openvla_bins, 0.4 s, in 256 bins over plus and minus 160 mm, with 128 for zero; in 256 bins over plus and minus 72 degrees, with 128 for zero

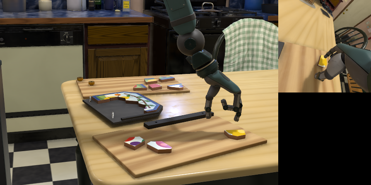R 242 67 1114, -7 97 25, 99 9 -8, 43, tips 15 7 124, 15 87 126, 6 43 74. Base. Camera 1198, 2 -96 -29

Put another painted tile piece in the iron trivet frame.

152 137 116 124 125 124 114 128 128 128 128 128 128 128 128 128 128 128 128
